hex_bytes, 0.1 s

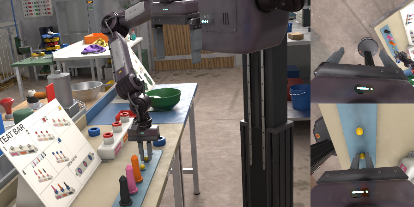R -90 611 1394, 0 100 0, -98 0 19, 17. L 37 157 912, 0 100 0, -64 0 77, 110. Base. Camera 639, -3 28 96, 100 9 0

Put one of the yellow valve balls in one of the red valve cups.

800800800800800800E5E800800800800800800000800800800
